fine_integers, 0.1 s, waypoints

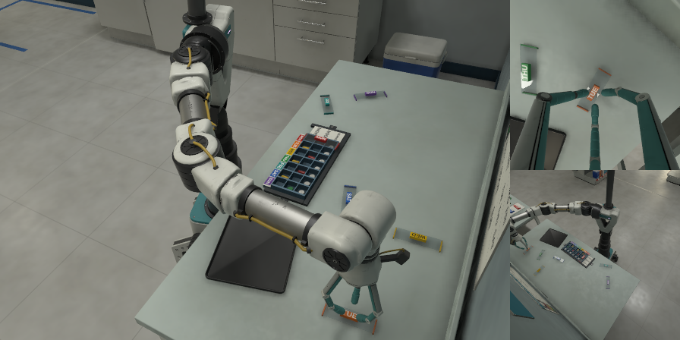R 535 -681 900, 0 0 -100, -19 -98 0, 29, tips 0 -21 199, 18 11 199, -18 10 199. Base. Camera 502 -1172 1744, -22 70 -68, 97 24 -7
53543,-68126,89974,-31253,2918,-2,2895,0,-2101,19934,1830,1077,19917,-1762,1024,19896,0,0,0

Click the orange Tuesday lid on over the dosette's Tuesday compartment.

53209,-68217,88028,-31284,2921,-49,2877,0,-2096,19937,1792,1118,19949,-1745,1056,19904,10,2,-2
